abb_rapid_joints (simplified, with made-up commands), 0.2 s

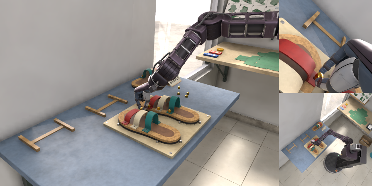R joints 88 20 -116 79 52 -69 107, 606 -103 52, 1 -1 -100, 86 -52 2, 2, tips 12 28 104, 14 49 106, 6 37 58, -9 34 51, -18 33 47. Torso joints 720. Base. Camera 521 714 513, 10 -89 -44, -99 -12 2
MoveAbsJ [87.7,20.4,-116.4,79.4,51.8,-69.0,107.4], v10, fine, tool0;
g_MoveTo 2.2;
Set_thumb [12.2,28.2,104.4];
Set_index [13.6,48.9,106.3];
Set_middle [5.7,37.0,57.6];
Set_ring [-8.7,34.1,51.3];
Set_little [-17.9,33.3,46.6];
Set_torso [720.0];
Set_base [0.0,0.0,0.0];

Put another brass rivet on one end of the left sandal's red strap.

MoveAbsJ [87.1,20.2,-116.4,78.9,51.4,-68.8,107.7], v30, fine, tool0;
g_MoveTo 0.0;
Set_thumb [13.1,34.2,102.9];
Set_index [14.5,42.2,104.1];
Set_middle [5.7,37.0,57.5];
Set_ring [-8.9,34.4,51.2];
Set_little [-17.6,33.2,46.5];
Set_base [0.0,0.1,0.0];
